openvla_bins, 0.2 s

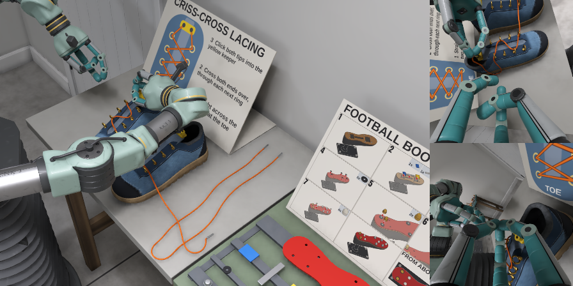R -202 -152 1389, -62 -26 74, 21 85 48, 0, tips 0 -11 148, 5 -1 144, -6 0 143. L -313 -176 1396, 55 77 33, -52 62 -59, 22, tips 0 -28 101, 12 -7 146, -12 -7 146. Base. Camera 1000, 0 -72 -70

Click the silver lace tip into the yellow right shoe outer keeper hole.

128 129 129 128 128 128 5 128 128 128 128 128 128 128 128 128 128 128 128 128 128 128 39 128 128 129 128 128 128 128 128 128 128 128 128
